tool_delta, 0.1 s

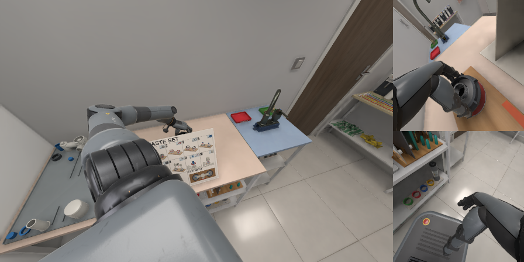R 152 983 -51, -52 85 8, 78 43 46, 96, tips 17 -13 122, 29 106 123, 6 107 125, -18 107 121. L -92 677 611, 1 100 2, -97 1 -25, 81, tips 17 3 124, 28 -95 126, 6 -94 125, -14 -43 56. Base. Head 54 46. Camera 1569, 0 72 70, 100 0 0

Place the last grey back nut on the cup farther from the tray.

Rt500500500i500500500m500500500r500500500 L501500505500500500485t503454497i499521502m499528496r500500500 B500500500 E499500
